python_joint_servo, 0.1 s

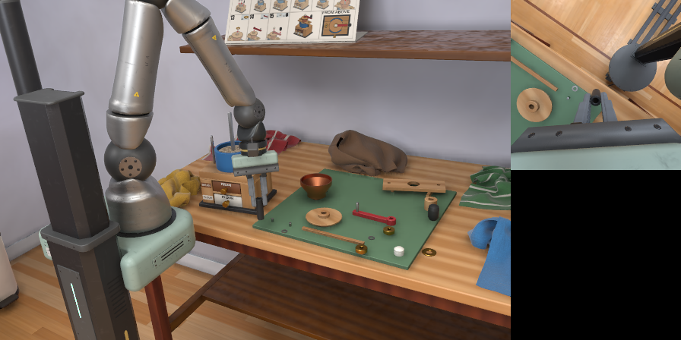R joints 44 10 7 144 -26 31 126, 238 -213 103, -16 -13 -98, -63 78 0, 17. Torso joints 511. Base. Camera -669 -827 649, 76 52 -39, 53 -84 -8
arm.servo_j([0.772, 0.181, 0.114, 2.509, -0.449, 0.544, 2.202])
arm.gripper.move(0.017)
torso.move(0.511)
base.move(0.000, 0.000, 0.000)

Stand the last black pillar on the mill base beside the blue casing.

arm.servo_j([0.751, 0.060, 0.175, 2.509, -0.374, 0.637, 2.039])
arm.gripper.move(0.000)
